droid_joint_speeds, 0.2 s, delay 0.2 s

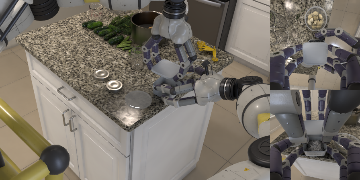R joints 99 22 -120 63 4 58 172, 854 17 961, -11 91 -39, 99 11 0, 130, tips 29 -78 234, 29 78 234, -29 57 235, -29 -57 236. L joints 109 6 -101 54 -70 93 -36, 852 48 1036, 1 -1 -100, 11 -99 1, 97, tips 30 62 234, 29 -60 234, -29 -61 234, -29 63 234. Torso joints 556. Camera -31 -561 1783, 58 51 -64, 69 -73 4

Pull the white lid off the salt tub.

[0.00, 0.00, 0.00, 0.00, 0.00, 0.00, 0.00, 0.36, 0.000, 0.000, 0.000, 0.000, 0.000, 0.000, 0.000, 0.000, 0.000, 0.000, 0.000, 0.000, 0.00, 0.00, 0.00, 0.00, 0.00, 0.01, 0.00, 0.59, 0.000, 0.000, 0.000, 0.000, 0.000, 0.000, 0.000, 0.000, 0.000, 0.000, 0.000, 0.000, -0.001]
